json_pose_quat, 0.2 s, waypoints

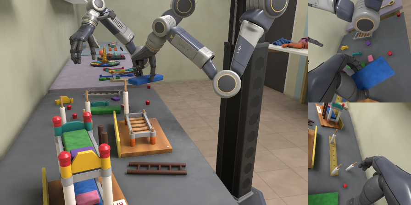R 523 -302 252, 0 1 -100, 87 49 0, 87, tips 15 -4 124, 24 98 125, 6 98 125, -10 41 66, -21 39 60. L 335 -142 179, 1 -1 -100, -19 98 -1, 51, tips 15 -14 124, 24 -80 126, 6 -80 125, -10 -41 57, -21 -40 52. Base. Camera 929 761 426, -55 -78 -32, -82 58 -1
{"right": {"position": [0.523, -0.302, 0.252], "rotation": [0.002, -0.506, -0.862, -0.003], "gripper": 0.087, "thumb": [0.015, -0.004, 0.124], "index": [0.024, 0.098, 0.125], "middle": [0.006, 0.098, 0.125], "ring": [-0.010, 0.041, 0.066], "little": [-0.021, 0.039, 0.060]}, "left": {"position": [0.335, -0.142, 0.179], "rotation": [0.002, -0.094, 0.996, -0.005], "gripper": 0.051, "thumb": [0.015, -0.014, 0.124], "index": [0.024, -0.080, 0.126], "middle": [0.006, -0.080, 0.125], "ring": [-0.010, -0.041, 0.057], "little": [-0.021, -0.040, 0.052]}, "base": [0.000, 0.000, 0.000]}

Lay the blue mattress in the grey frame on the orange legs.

{"right": {"position": [0.523, -0.301, 0.252], "gripper": 0.086}, "left": {"position": [0.378, -0.093, 0.234], "rotation": [0.002, -0.246, 0.969, -0.002], "gripper": 0.036, "thumb": [0.015, -0.025, 0.123], "index": [0.023, -0.073, 0.125], "middle": [0.006, -0.073, 0.124], "ring": [-0.010, -0.042, 0.056], "little": [-0.021, -0.041, 0.051]}, "base": [0.000, 0.000, 0.001]}
